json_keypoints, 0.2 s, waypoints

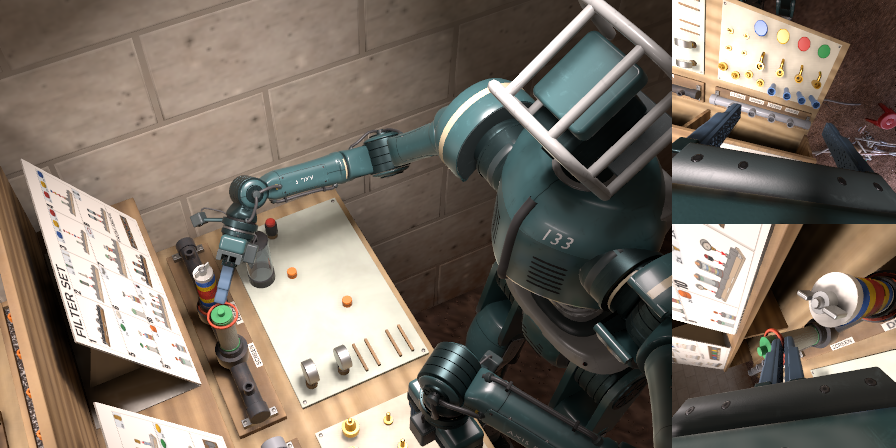R 540 -345 188, 61 51 -61, -27 -60 -76, 4. L 406 199 413, 0 0 -100, 0 100 0, 110. Base. Camera 721 586 1530, -27 -57 -78, -88 48 -5
{"right": {"points": [467.5, -406.1, 261.3, 543.5, -337.9, 197.1, 537.0, -352.5, 178.6]}, "left": {"points": [406.1, 199.0, 533.3, 406.1, 263.9, 413.3, 406.1, 133.9, 413.3]}, "base": [0.0, 0.0, 0.000]}

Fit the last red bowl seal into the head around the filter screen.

{"right": {"points": [467.3, -406.5, 248.3, 543.6, -337.6, 185.2, 536.8, -352.9, 165.5]}, "base": [0.1, -0.1, 0.000]}
